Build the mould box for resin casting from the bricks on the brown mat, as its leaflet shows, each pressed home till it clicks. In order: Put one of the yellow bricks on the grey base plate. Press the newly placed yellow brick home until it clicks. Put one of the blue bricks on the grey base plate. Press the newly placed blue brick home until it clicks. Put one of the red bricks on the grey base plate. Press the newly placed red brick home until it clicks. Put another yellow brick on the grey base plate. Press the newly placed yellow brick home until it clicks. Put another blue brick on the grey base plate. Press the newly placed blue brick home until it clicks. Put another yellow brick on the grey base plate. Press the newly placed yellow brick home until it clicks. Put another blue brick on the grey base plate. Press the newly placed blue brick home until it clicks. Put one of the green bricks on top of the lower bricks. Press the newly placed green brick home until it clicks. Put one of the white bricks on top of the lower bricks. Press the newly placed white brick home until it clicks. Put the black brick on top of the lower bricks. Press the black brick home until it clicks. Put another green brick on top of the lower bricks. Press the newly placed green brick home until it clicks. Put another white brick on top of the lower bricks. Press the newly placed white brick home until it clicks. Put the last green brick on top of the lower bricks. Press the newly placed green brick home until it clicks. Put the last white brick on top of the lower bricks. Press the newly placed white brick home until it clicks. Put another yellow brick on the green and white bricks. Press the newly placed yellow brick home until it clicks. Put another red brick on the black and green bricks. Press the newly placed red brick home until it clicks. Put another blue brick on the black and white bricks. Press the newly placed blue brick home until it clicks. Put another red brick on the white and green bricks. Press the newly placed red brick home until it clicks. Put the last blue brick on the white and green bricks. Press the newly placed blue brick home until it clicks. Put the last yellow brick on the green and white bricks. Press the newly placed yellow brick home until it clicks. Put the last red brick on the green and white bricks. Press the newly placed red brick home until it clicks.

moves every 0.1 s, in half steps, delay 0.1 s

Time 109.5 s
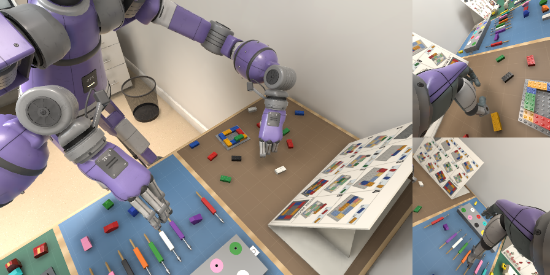C548 R464608308500600500586500449096t515488623i521606624m504606625r487607622e383587282 L541654371499600501506499600017t517475607i517430608m506457574r490460566e504604455

L549510449500430498500
L542520455500440498500e499510463
L533534465500454498500
L523540478500468498500
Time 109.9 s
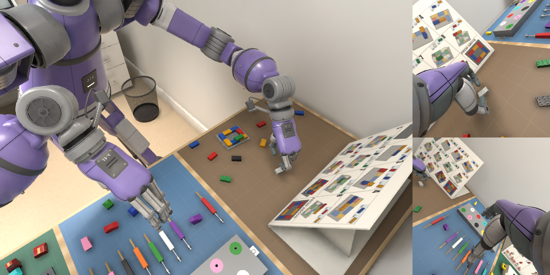C548 R464608308500600500586500449096t515488623i521606624m504606625r487607622e383587282 L549657362499600500467499594017t517475607i517430608m506457574r490460566e504606449

L512534489500482498500
hold
L500506500
hold
